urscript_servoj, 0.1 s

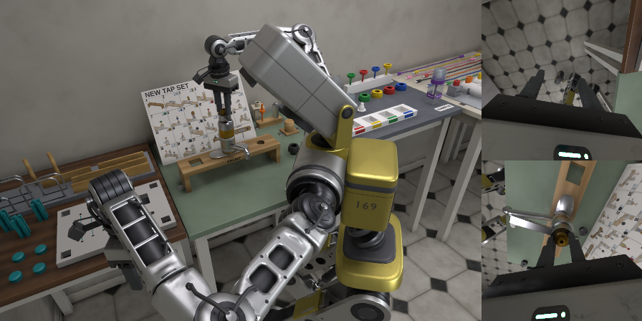R joints 147 43 -126 98 -51 93 149, 408 -232 1042, 0 0 -100, 96 -28 0, 26. L joints 124 77 -99 108 105 -110 -131, 360 380 980, 0 0 -100, 29 -96 0, 65. Torso joints 286. Base. Camera -19 720 1535, 31 -77 -56, -94 -32 -8
servoj([2.5599, 0.7546, -2.2063, 1.7047, -0.8982, 1.6220, 2.5930]) # right
rq_move(195) # right
servoj([2.1614, 1.3471, -1.7327, 1.8784, 1.8281, -1.9231, -2.2848]) # left
rq_move(105) # left
set_torso([0.286])
set_base([0.000, 0.000, 0.0000])

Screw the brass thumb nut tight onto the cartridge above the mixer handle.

servoj([2.5513, 0.7590, -2.1936, 1.7043, -0.9045, 1.6284, 2.5352]) # right
rq_move(205) # right
set_base([0.000, 0.000, -0.0003])
